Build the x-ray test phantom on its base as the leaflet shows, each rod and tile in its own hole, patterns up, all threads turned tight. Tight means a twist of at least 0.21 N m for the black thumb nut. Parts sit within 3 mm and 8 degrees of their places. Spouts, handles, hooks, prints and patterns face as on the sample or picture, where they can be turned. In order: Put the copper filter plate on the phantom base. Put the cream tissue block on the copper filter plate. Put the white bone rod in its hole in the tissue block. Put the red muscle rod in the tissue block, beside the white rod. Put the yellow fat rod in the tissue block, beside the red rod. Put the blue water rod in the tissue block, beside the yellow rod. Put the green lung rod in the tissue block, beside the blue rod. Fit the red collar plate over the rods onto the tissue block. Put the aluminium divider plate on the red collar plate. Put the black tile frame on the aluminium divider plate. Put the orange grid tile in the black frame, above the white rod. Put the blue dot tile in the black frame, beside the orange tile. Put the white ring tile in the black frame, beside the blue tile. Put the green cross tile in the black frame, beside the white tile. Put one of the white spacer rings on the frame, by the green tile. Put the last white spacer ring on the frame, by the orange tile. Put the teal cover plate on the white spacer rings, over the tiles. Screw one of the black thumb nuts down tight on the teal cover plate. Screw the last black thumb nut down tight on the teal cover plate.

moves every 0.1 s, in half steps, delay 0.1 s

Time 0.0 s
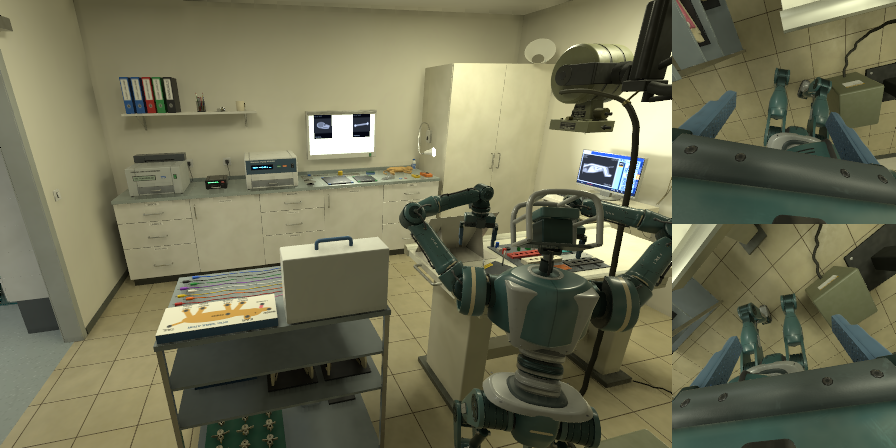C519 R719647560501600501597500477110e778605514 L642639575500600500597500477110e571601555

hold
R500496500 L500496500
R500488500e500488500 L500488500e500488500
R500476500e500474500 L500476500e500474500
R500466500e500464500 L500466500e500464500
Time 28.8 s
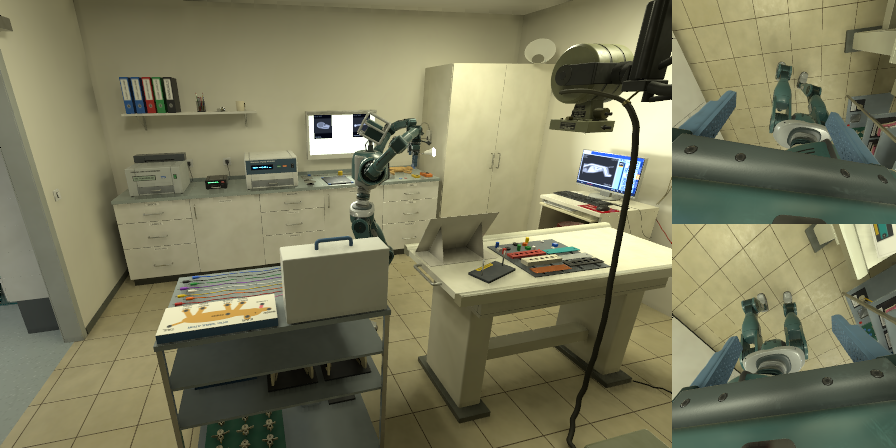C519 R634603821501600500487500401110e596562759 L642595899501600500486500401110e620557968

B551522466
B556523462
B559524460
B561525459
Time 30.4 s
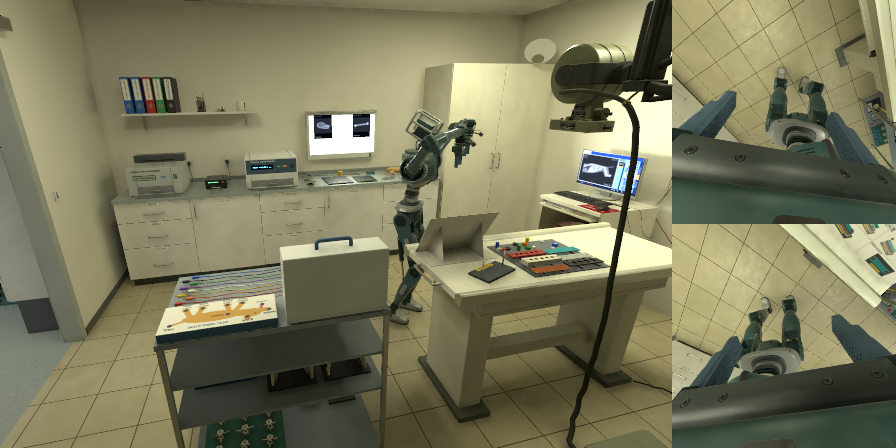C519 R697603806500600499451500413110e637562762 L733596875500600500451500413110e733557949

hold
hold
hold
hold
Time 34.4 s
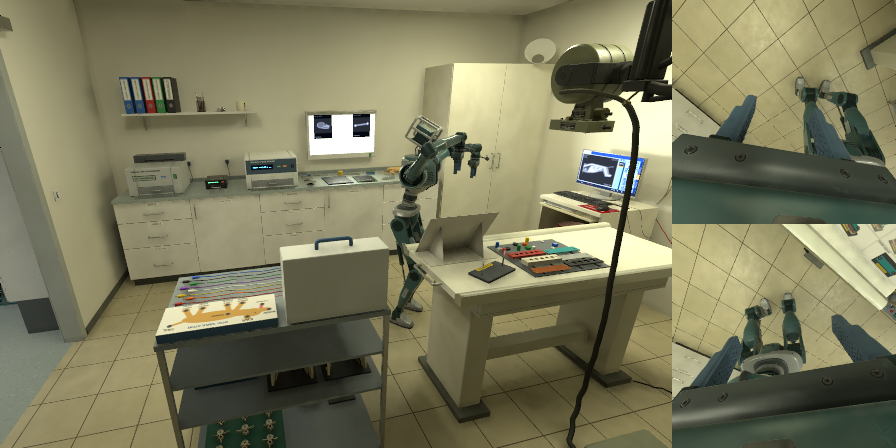C519 R696613806501600499451500413110e637571762 L763642908500600500442500419065e735602977

B501503489
B503505484
B504506478
B504508473
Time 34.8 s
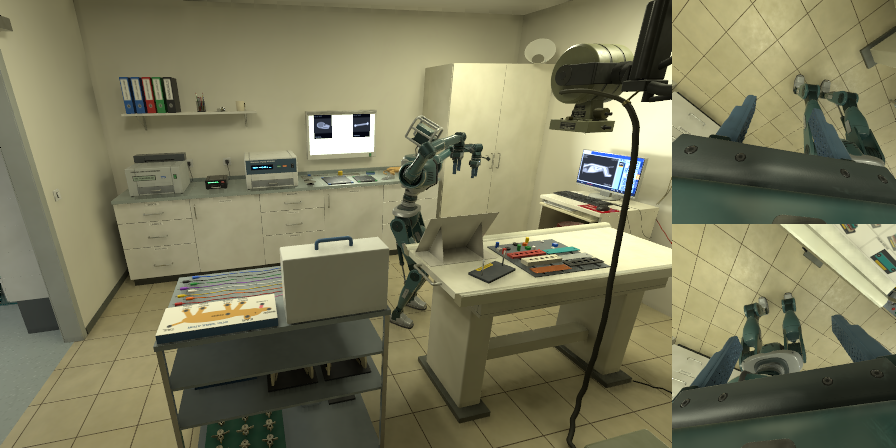C519 R695613805501600499448500415110e633571764 L765642904500600500439500421065e742602973

B504509467
B505511462
B507512458
B508513453
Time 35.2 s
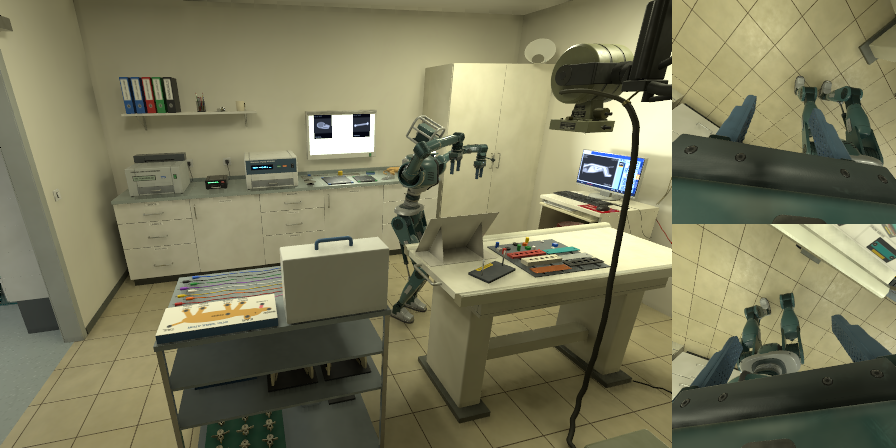C519 R691613803501600499439500421110e625572768 L771642894500600500431500428065e756602965

B508514448
L500500500 B508516444
B509517440
B510518436
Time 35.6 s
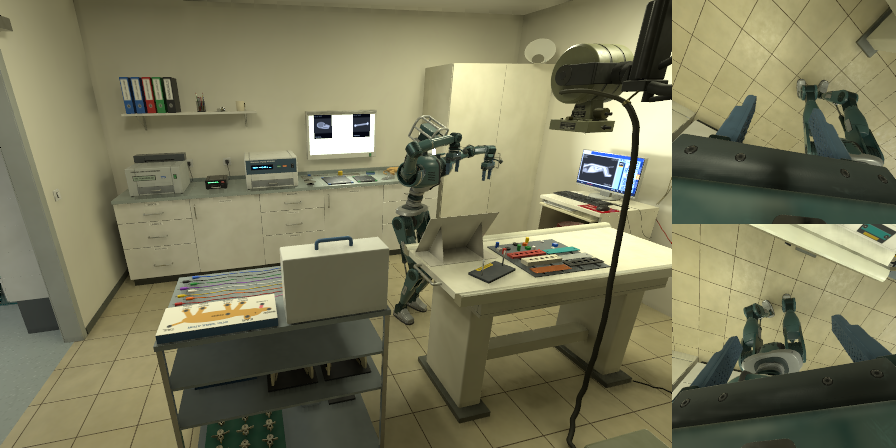C519 R684613800500600499427500432110e613572777 L779642877500600500420500440065e776602948

B511518432
B511519429
B511520426
B512521424
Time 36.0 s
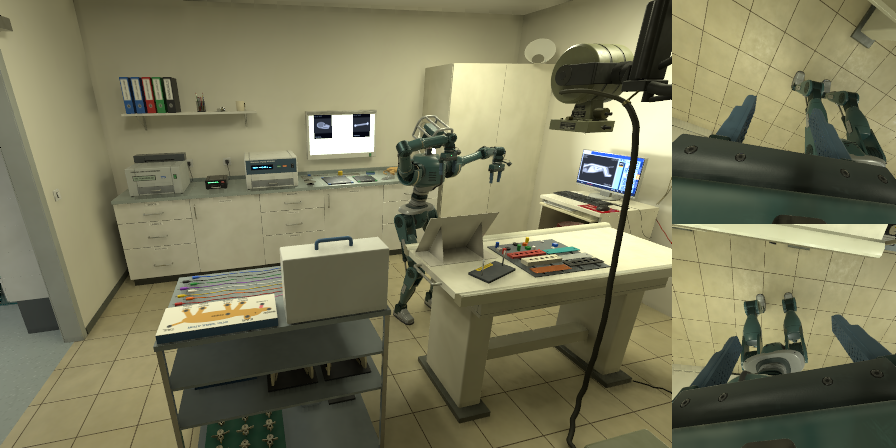C519 R675613798500600499414500449110e600572791 L784642853500600500409500458065e797602923

B513522422
B513522420
B513522418
B513522416
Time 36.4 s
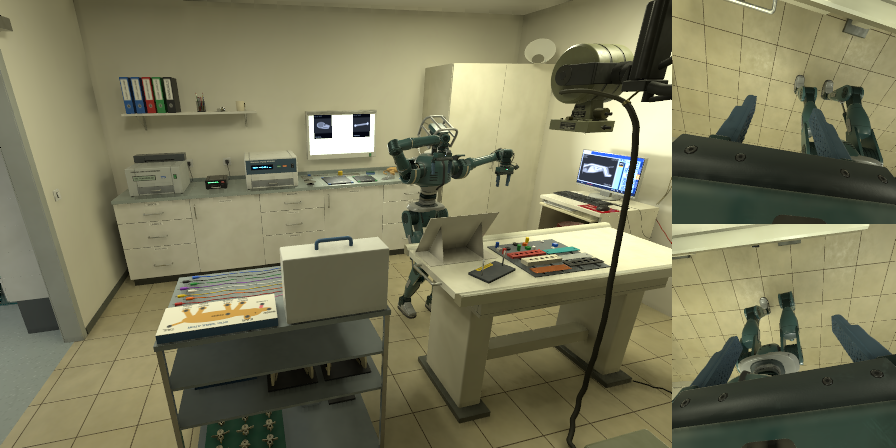C519 R665613798500600499404500471110e590572810 L784643825500600500402500482065e813602889

B513523416
B514523416
B514523416
B514523416
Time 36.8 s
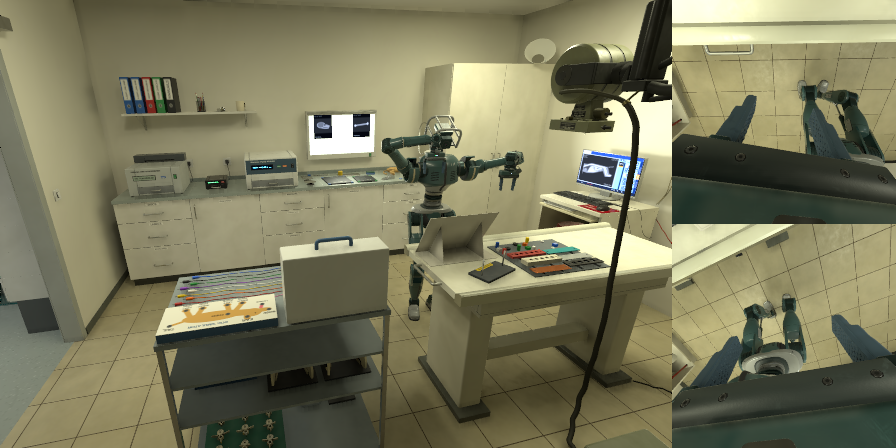C519 R654613801500600499400500496110e585572831 L776642796500600500400500508065e820602851

B513523416
B513523417
B513522419
B513521421
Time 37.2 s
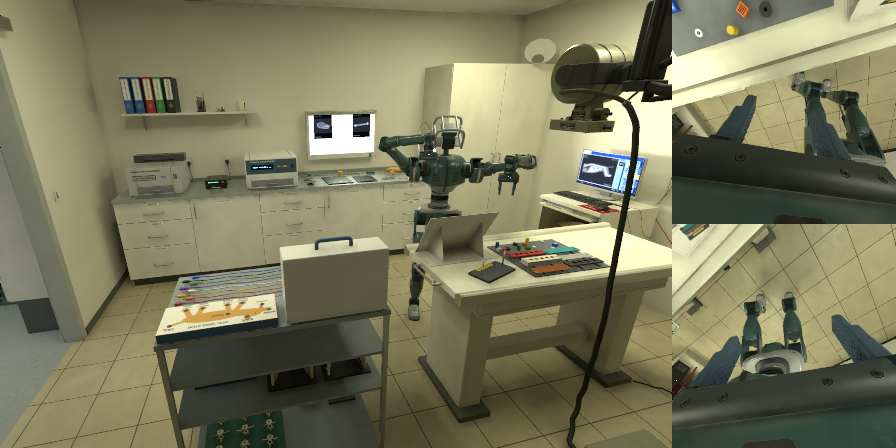C519 R644613806500600499402500522110e586572853 L761642771500600500406500533065e818602812

B512521423
B511521425
B511520428
B511519431
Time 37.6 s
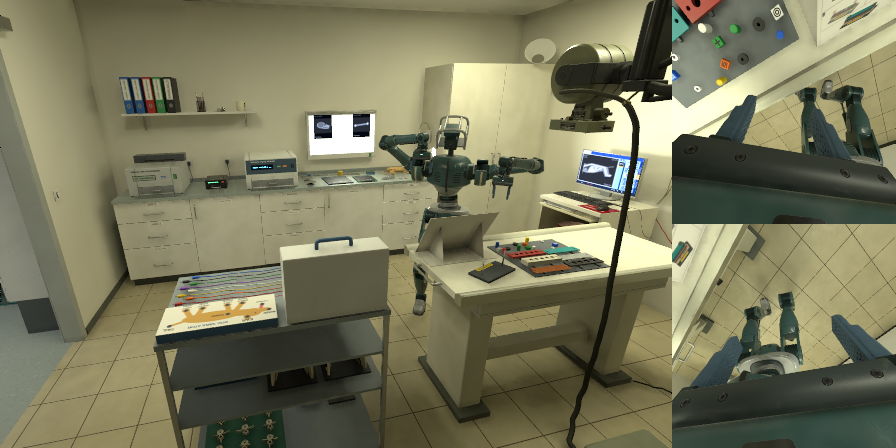C519 R637613813499600499410500544110e591572872 L742642752500600500416500554065e808602779

B510518435
B510517439
B509516443
B508515446
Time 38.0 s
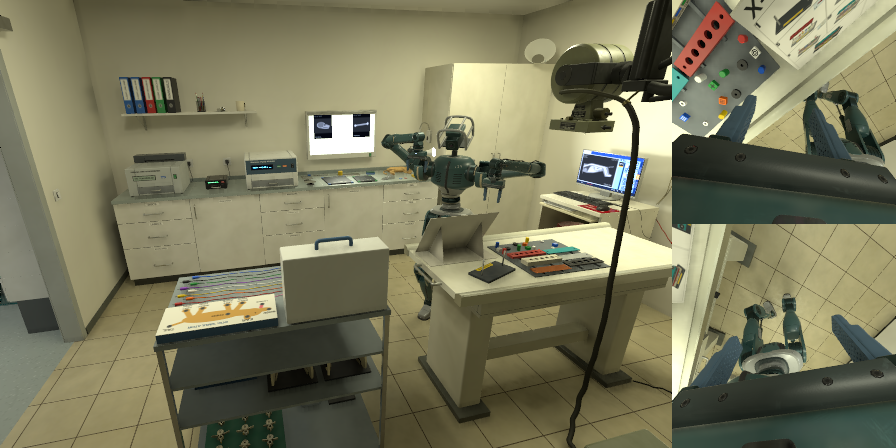C519 R632613820499600499421500561110e598572887 L723642739500600500428500569065e793602754

B507513451
B507512456
B506511461
B505510465
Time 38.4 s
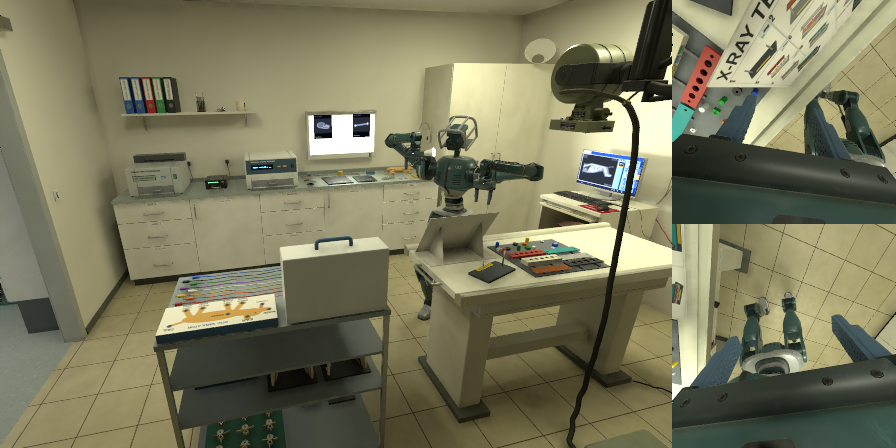C519 R629613826499600500431500572110e605572896 L708642733500600500439500579065e780602738

B504508471
B503506476
B503505482
B502504487
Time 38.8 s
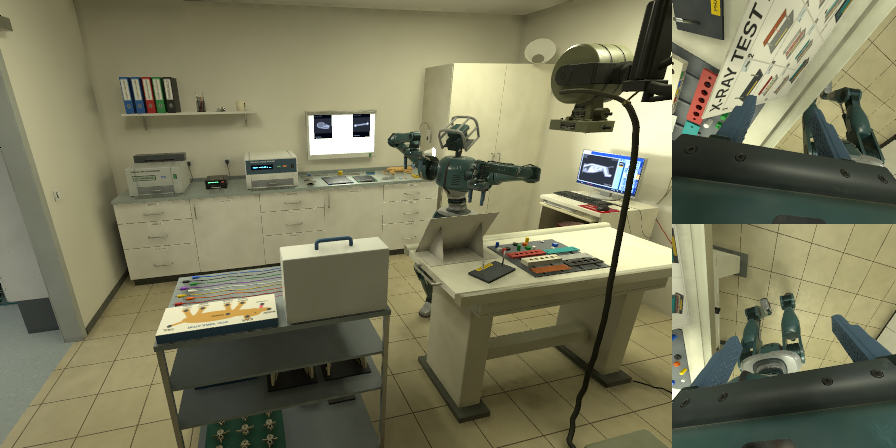C519 R628613830499600500437500578110e610572901 L698642730500600500446500584065e772602730

B501502493
hold
hold
hold
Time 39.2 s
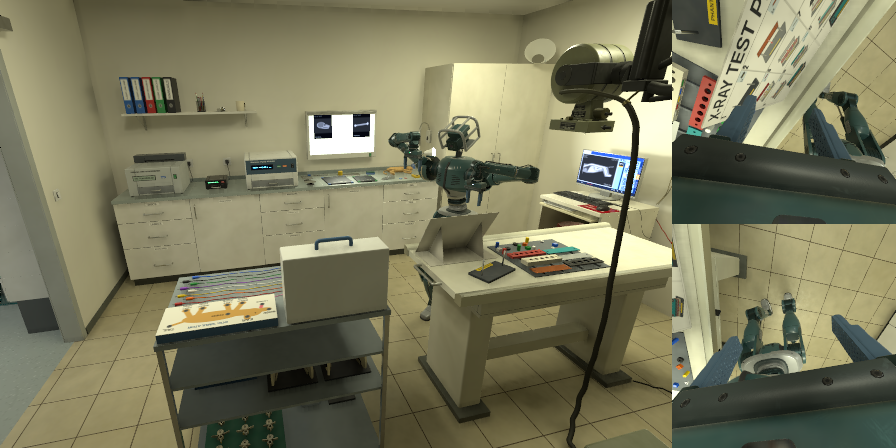C519 R628613830499600500438500579110e611572902 L696642729500600500448500585065e770602728

hold
L520500496
L546500488
L575500479
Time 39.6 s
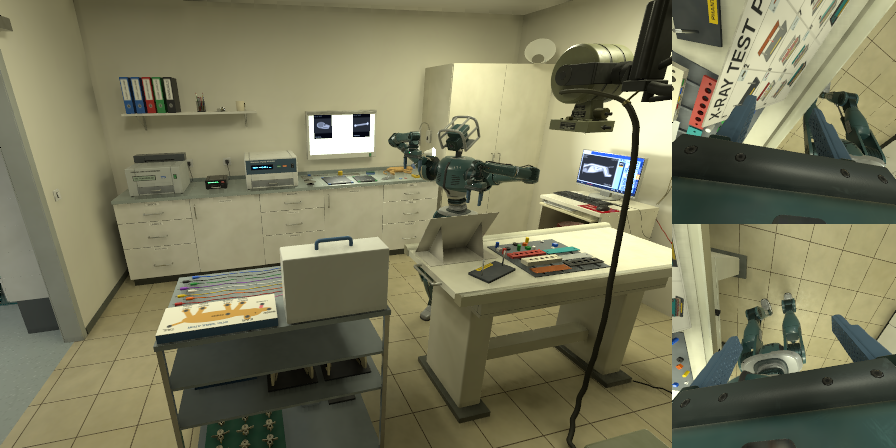C519 R628613830499600500438500579110e610572902 L699642729500600500448500585065e775606729

L589500476
L566502484
L535502492
L519500494
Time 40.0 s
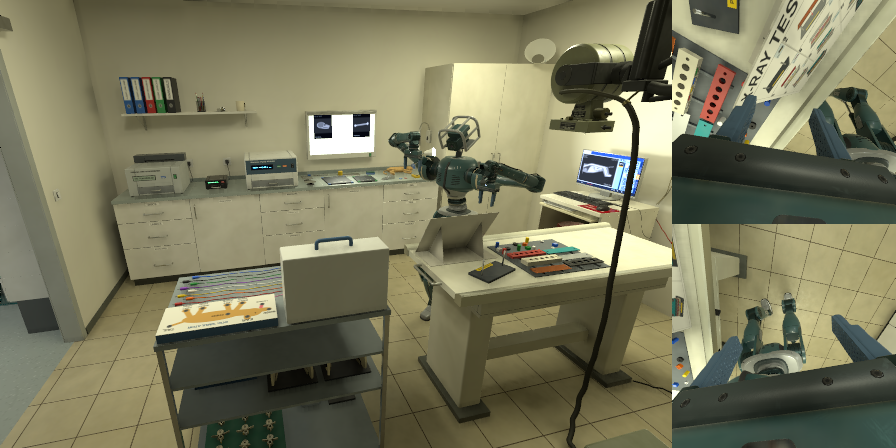C519 R628613830499600500438500579110e611572902 L715643725499600501448499585065e784618733

L517500493
L518502495
L518502495
Re500500500 L518500495e512504509
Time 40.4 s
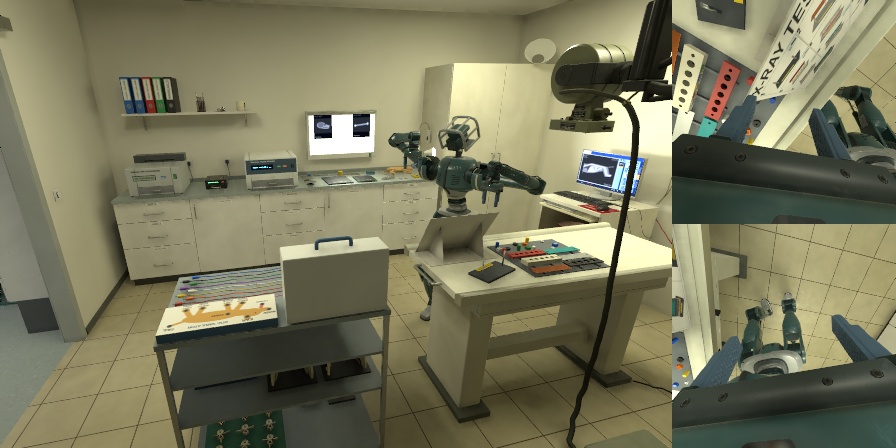C519 R628613830499600500438500579110e611572902 L718643724500600500448499585065e786621735

L519500494e515500510
Re500500500 L521500493e516498512
L519500494e515500510
L518502495e512502509
